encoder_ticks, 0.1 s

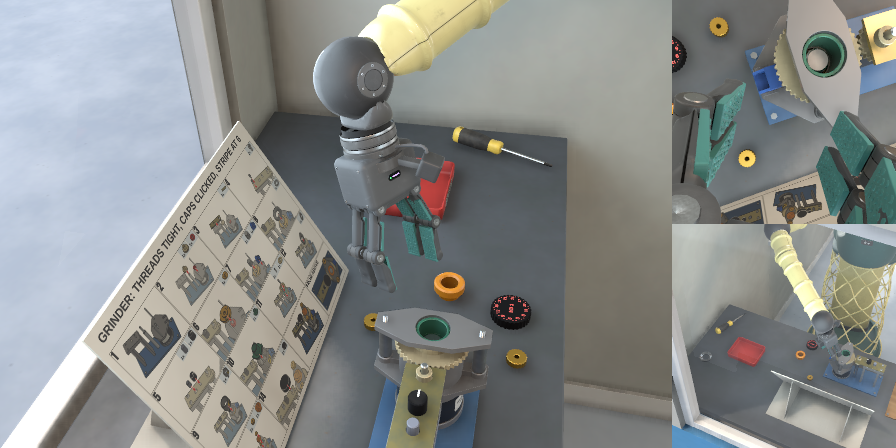R joints 104 22 62 72 -50 -76 -99, 860 -46 193, -24 22 -95, 68 73 0, 67. Torso joints 733. Base. Camera 844 585 760, 11 -77 -63, -99 -10 -5
3235,2301,2752,2863,1478,1187,917,67,733,0,0,2048

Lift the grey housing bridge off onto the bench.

3257,2283,2742,2893,1438,1188,875,67,732,0,0,2048
